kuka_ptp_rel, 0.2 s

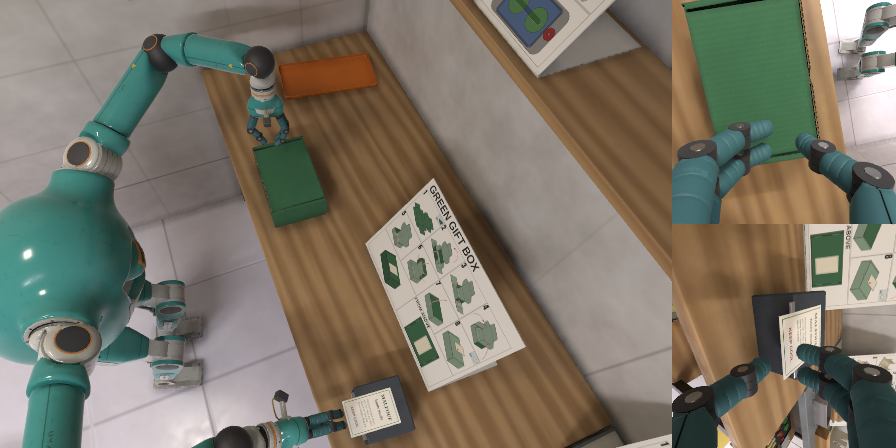R joints 88 113 -69 113 71 -25 40, 603 -433 950, 81 10 -57, 57 6 82, 22, tips 0 -20 146, 12 19 147, -12 19 147. L joints 131 84 -82 89 -64 97 -145, 530 290 1022, -1 -16 -99, -100 4 0, 19, tips 0 19 146, 12 -17 146, -12 -18 146. Torso joints 364. Base. Camera 570 -499 1979, 9 46 -88, 99 -14 3

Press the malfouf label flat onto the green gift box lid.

R: PTP_REL {A1 -0.48, A2 -4.01, A3 0.11, A4 -3.42, A5 -2.05, A6 -0.26, A7 0.63}
R: GRIP(23.0)
L: PTP_REL {A1 0.01, A2 0.06, A3 0.01, A4 0.08, A5 0.01, A6 0.00, A7 0.03}
L: GRIP(19.7)
